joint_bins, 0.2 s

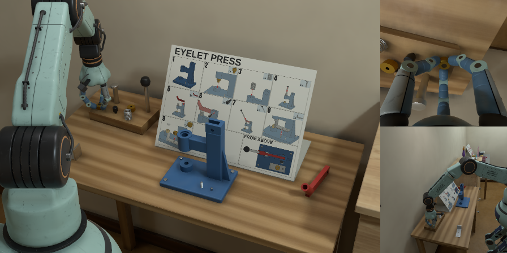R joints -17 52 72 -3 48 -43, 573 185 829, 0 0 -100, 47 89 0, 17, tips 0 -15 147, 15 9 146, -15 8 147. Torso joints 279. Base. Camera -676 -530 1748, 77 26 -59, 29 -96 -4

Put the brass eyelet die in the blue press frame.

128 123 130 128 132 128 4 128 125 129 131 130 131 125 130 130 128 128 128 128
